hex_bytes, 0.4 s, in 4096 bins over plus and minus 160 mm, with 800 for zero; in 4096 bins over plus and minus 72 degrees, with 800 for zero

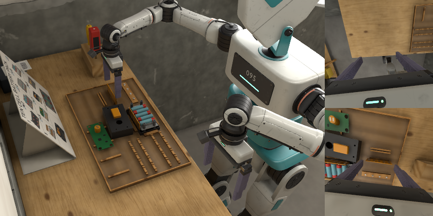R -163 1081 1323, -1 100 -1, -44 0 90, 118. L 208 893 703, 0 100 0, -50 0 86, 128. Base. Camera 1154, 3 67 74, 100 -5 0

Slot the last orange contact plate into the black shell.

7F980A918800800800300800800800800800800000800800800
